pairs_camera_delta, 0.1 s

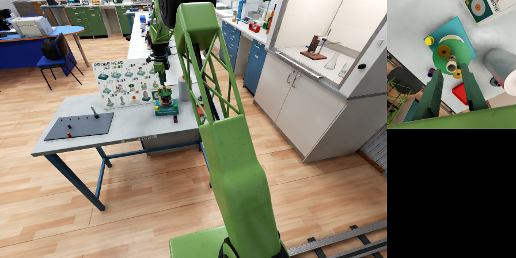R -180 -274 989, 0 73 69, 15 -68 72, 32. Base. Camera 679, 0 -73 -69

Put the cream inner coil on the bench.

position x=+0 y=+9 z=+8 | base forward=+0 left=+0 turn_left=+0.0
